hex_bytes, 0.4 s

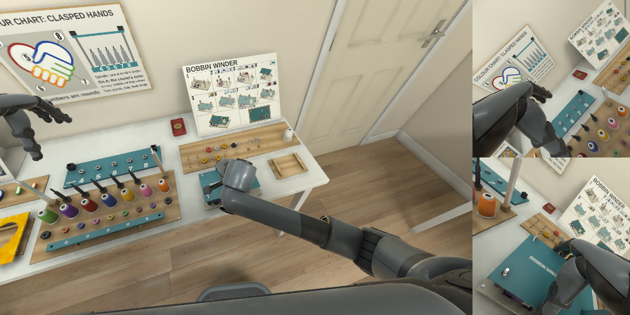R -40 602 360, -1 100 0, -30 0 95, 96, tips 17 -18 119, 30 112 120, 6 109 123, -18 111 119. L -435 321 318, -1 100 0, 9 0 -100, 96, tips 17 13 122, 29 -106 123, 6 -107 125, -18 -107 121. Base. Head -5 52. Camera 645, 0 79 62, 100 0 0

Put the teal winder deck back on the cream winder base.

80080080080080080000080377C7D37F687F7CF8008427E780C83F7DE800800800800800800000800800800800800800800800800800800800800800800800800
